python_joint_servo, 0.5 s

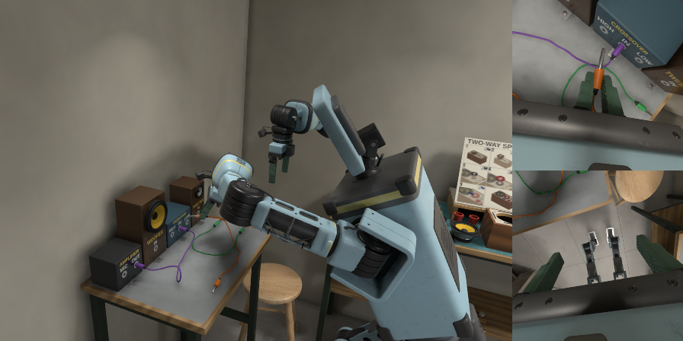R joints 154 20 -89 95 -57 99 -102, 430 -47 271, 0 0 -100, 0 -100 0, 110. L joints 138 18 -102 83 79 -87 94, 637 116 128, 41 22 -89, 50 -87 1, 13. Torso joints 356. Camera 16 1095 742, 38 -86 -36, -90 -42 6
right.servo_j([2.687, 0.346, -1.551, 1.659, -1.003, 1.727, -1.777])
right.gripper.move(0.110)
left.servo_j([2.401, 0.321, -1.775, 1.454, 1.379, -1.517, 1.646])
left.gripper.move(0.013)
torso.move(0.356)

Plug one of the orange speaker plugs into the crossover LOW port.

left.servo_j([2.341, 0.277, -1.729, 1.402, 1.344, -1.359, 1.306])
left.gripper.move(0.000)
